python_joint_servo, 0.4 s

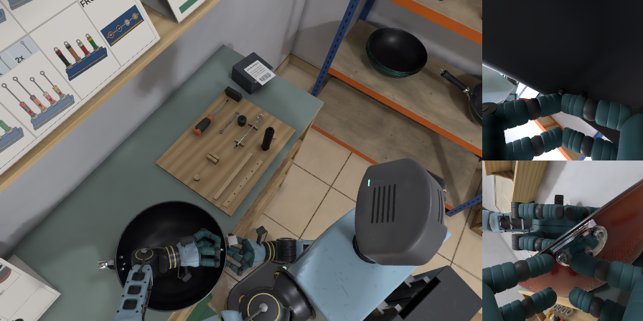R joints -22 1 -47 91 141 -34 -30, 264 191 65, 44 85 29, 79 -22 -57, 13, tips 19 -14 109, 19 14 109, -19 13 109, -19 -13 109. L joints 74 79 -114 110 -19 66 4, 283 173 95, -30 -93 -23, 79 -10 -60, 0, tips 19 4 107, 19 -6 108, -19 -5 108, -19 5 108. Torso joints 726. Base. Camera 105 348 1090, 32 -34 -88, -60 -80 9
right.servo_j([-0.388, 0.021, -0.826, 1.595, 2.463, -0.588, -0.525])
right.gripper.move(0.013)
right.move_thumb(0.019, -0.014, 0.109)
right.move_index(0.019, 0.014, 0.109)
right.move_middle(-0.019, 0.013, 0.109)
right.move_ring(-0.019, -0.013, 0.109)
left.servo_j([1.290, 1.385, -1.993, 1.918, -0.331, 1.156, 0.075])
left.gripper.move(0.000)
left.move_thumb(0.019, 0.004, 0.107)
left.move_index(0.019, -0.006, 0.108)
left.move_middle(-0.019, -0.005, 0.108)
left.move_ring(-0.019, 0.005, 0.108)
torso.move(0.726)
base.move(0.000, 0.000, 0.000)

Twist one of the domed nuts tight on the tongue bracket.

right.servo_j([-0.463, -0.046, -0.745, 1.610, 2.310, -0.593, -0.874])
right.move_thumb(0.019, -0.013, 0.109)
right.move_index(0.019, 0.015, 0.109)
right.move_middle(-0.019, 0.013, 0.108)
right.move_ring(-0.019, -0.014, 0.108)
left.servo_j([1.289, 1.384, -1.994, 1.917, -0.329, 1.158, 0.074])
left.move_thumb(0.019, -0.004, 0.101)
left.move_index(0.019, 0.008, 0.097)
left.move_middle(-0.019, 0.009, 0.096)
left.move_ring(-0.019, -0.008, 0.097)
